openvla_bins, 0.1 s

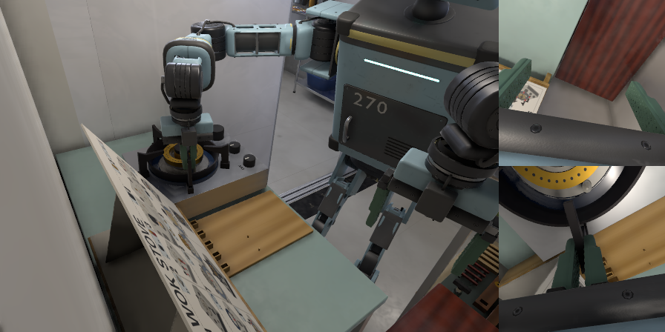R -148 -8 765, -7 80 59, 96 -11 27, 8. L 233 103 443, -8 80 59, 75 44 -50, 110. Base. Camera 1426, 8 -80 -59

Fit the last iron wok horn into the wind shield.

127 129 129 128 125 128 0 128 128 128 128 128 128 255 128 128 128
